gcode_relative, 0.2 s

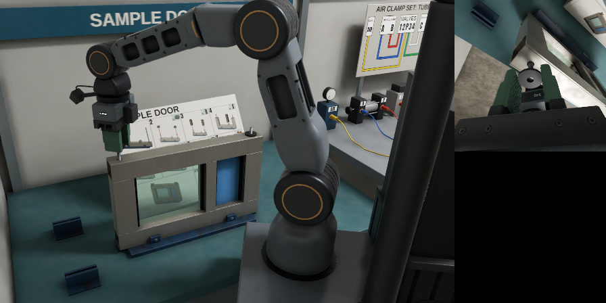R 478 -103 1055, 0 0 -100, -11 -99 0, 30. Base. Camera 151 709 1453, 9 -89 -44, -99 -11 3

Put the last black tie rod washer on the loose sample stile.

G91 G1 X0.0 Y0.0 Z-3.3 A0.0 B0.0 C0.0 S15.5
